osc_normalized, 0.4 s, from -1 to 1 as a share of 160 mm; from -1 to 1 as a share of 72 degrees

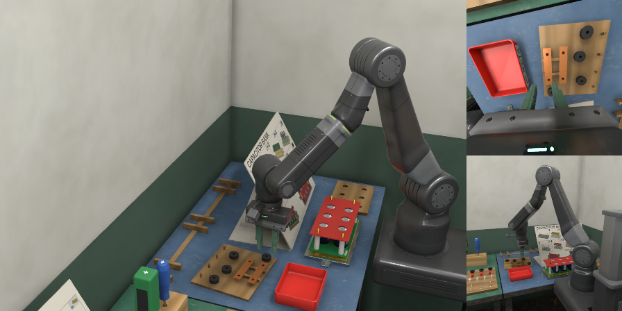R 444 249 873, 0 0 -100, 100 -9 0, 30. Base. Camera 108 1512 1766, 29 -85 -43, -94 -33 2

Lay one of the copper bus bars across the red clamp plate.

[0.078, 0.123, -0.188, -0.002, 0.001, -0.002, 0.46, 0.000, 0.000, 0.000]
